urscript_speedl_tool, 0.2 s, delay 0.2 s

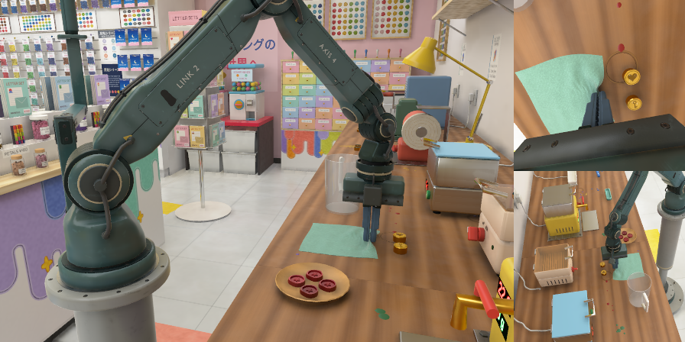R 222 331 733, 0 100 0, 96 0 -30, 2. Camera 1209, 0 26 97, 100 1 0

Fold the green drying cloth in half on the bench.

speedl(in_tool([-0.001, -0.007, -0.005, 0.00, 0.00, 0.00]), a=5)
rq_move(247)
